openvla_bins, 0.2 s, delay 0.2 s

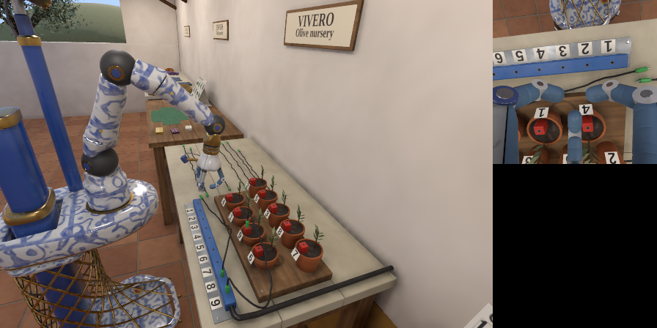R -156 93 975, -19 91 38, 26 -32 91, 30, tips 0 -23 132, 20 12 133, -20 11 132. Base. Camera 680, 3 -89 -45

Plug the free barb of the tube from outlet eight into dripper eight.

120 114 157 139 72 93 54 128 128 128 128 128 128 128 128 128 128 128 128
